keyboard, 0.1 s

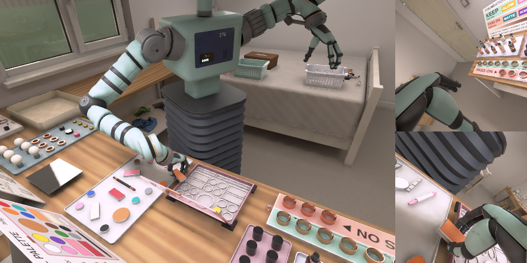R -97 599 656, 0 100 0, 78 0 62, 23, tips 13 20 104, 20 56 105, 5 56 105. L 388 232 762, 0 100 0, -52 0 85, 81, tips 13 10 103, 18 -89 104, 3 -90 105. Base. Camera 642, -2 53 84, 100 4 0

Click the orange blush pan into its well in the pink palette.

R> d12 f1 s3 q4 x15
